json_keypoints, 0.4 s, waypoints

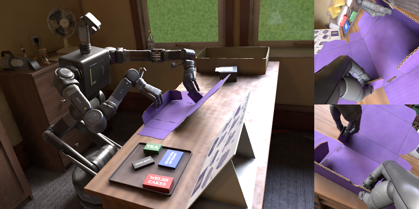R 519 -22 832, 5 26 -96, 100 -4 4, 0, tips 16 33 123, 20 45 124, 6 46 122, -12 46 120, -28 49 110. L 675 113 852, 33 6 -94, -2 100 5, 2, tips 15 -37 125, 22 -52 126, 4 -56 125, -12 -54 122, -28 -56 109. Base. Camera 1109 -1167 1446, -42 80 -43, 90 41 -12
{"right": {"points": [512.7, -53.4, 947.9, 508.6, -22.0, 831.7, 528.6, -22.8, 832.5], "thumb": [16.3, 33.2, 123.3], "index": [20.4, 45.0, 123.5], "middle": [5.6, 45.7, 122.3], "ring": [-11.8, 46.1, 120.4], "little": [-27.6, 49.4, 109.7]}, "left": {"points": [636.0, 106.6, 965.1, 675.2, 124.3, 852.6, 675.6, 102.3, 851.4], "thumb": [14.6, -37.2, 125.0], "index": [21.6, -52.2, 126.2], "middle": [4.0, -56.2, 125.1], "ring": [-12.5, -54.3, 122.2], "little": [-27.8, -55.6, 109.1]}, "base": [0.0, 0.0, 0.000]}

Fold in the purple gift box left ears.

{"right": {"points": [513.0, -53.7, 945.1, 508.7, -22.8, 828.8, 528.7, -23.6, 829.6], "thumb": [19.2, 64.5, 109.1], "index": [18.7, 27.3, 113.5], "middle": [5.2, 39.0, 118.4], "ring": [-11.8, 44.6, 119.6], "little": [-27.7, 49.3, 109.7]}, "left": {"points": [599.1, 73.8, 941.3, 653.7, 111.2, 840.7, 658.8, 92.0, 838.3], "thumb": [16.5, -52.4, 119.5], "index": [20.0, -41.7, 122.4], "middle": [4.0, -51.6, 123.8], "ring": [-12.6, -51.2, 120.9], "little": [-27.9, -48.5, 109.2]}, "base": [0.1, 0.0, 0.000]}
